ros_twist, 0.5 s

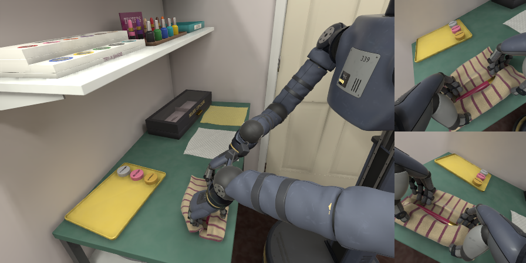R 503 90 490, -4 27 -96, 98 -19 -9, 49, tips 15 15 124, 21 79 125, 4 79 126, -13 79 121, -28 81 110. L 533 203 494, -27 -19 -95, -94 28 21, 48, tips 15 -15 124, 21 -79 125, 4 -79 125, -13 -78 122, -27 -81 110. Base. Camera 524 623 1021, 8 -86 -50, -100 -6 -6

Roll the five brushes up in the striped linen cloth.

right_twist: {linear: {x: 0.001, y: -0.011, z: 0.051}, angular: {x: -0.06, y: 0.12, z: 0.01}}
right_gripper: {position: 0.050}
right_thumb: {thumb_x: 0.000, thumb_y: 0.000, thumb_z: 0.000}
right_index: {index_x: 0.000, index_y: 0.000, index_z: 0.000}
right_middle: {middle_x: 0.000, middle_y: 0.000, middle_z: 0.000}
right_ring: {ring_x: 0.000, ring_y: 0.000, ring_z: 0.000}
right_little: {little_x: 0.000, little_y: 0.000, little_z: 0.000}
left_twist: {linear: {x: 0.003, y: 0.008, z: 0.048}, angular: {x: 0.07, y: -0.01, z: 0.00}}
left_gripper: {position: 0.049}
left_thumb: {thumb_x: 0.000, thumb_y: 0.000, thumb_z: 0.000}
left_index: {index_x: 0.000, index_y: 0.000, index_z: 0.000}
left_middle: {middle_x: 0.000, middle_y: 0.000, middle_z: 0.000}
left_ring: {ring_x: 0.000, ring_y: 0.000, ring_z: 0.000}
left_little: {little_x: 0.000, little_y: 0.000, little_z: 0.000}
cmd_vel: {linear: {x: 0.000, y: 0.000}, angular: {z: 0.000}}
